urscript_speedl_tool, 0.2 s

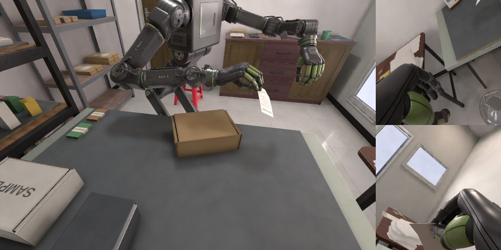R 235 245 535, 81 54 -22, 51 -84 -16, 0, tips 14 42 123, 20 53 124, 3 53 124, -13 53 120, -28 52 109. L 497 297 707, 0 100 -8, -1 8 100, 24, tips 15 -28 124, 21 -67 125, 4 -67 125, -12 -67 122, -27 -69 109. Base. Camera 437, 0 61 79, 100 1 0

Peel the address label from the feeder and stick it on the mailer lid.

speedl(in_tool([0.148, 0.033, 0.065, 0.00, 0.59, -0.41]), a=5) # right
rq_move(255) # right
set_thumb([0.000, 0.000, 0.000]) # right
set_index([0.000, 0.000, 0.000]) # right
set_middle([0.000, 0.000, 0.000]) # right
set_ring([0.000, 0.000, 0.000]) # right
set_little([0.000, 0.000, 0.000]) # right
speedl(in_tool([0.000, 0.000, 0.000, 0.00, 0.00, 0.00]), a=5) # left
rq_move(190) # left
set_thumb([0.000, 0.000, 0.000]) # left
set_index([0.000, 0.000, 0.000]) # left
set_middle([0.000, 0.000, 0.000]) # left
set_ring([0.000, 0.000, 0.000]) # left
set_little([0.000, 0.000, 0.000]) # left
set_base([0.000, 0.000, 0.00])
